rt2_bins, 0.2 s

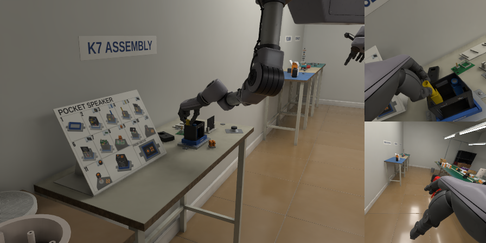R 500 -597 354, 49 1 -87, 38 -90 20, 96, tips 15 -12 123, 26 105 124, 5 106 125, -16 106 122, -40 102 103. L 365 410 117, 28 6 -96, -65 -73 -23, 11, tips 15 -31 124, 21 -58 126, 5 -56 125, -12 -42 56, -28 -39 51. Base. Camera -911 818 491, 92 -28 -27, -29 -96 0

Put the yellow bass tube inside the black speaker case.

0 128 128 128 128 128 128 0 128 128 128 128 128 128 128 128 128 128 128 128 128 128 128 128 127 124 128 128 128 255 128 128 128 128 128 128 128 128 128 128 128 128 128 128 128 128 128 128
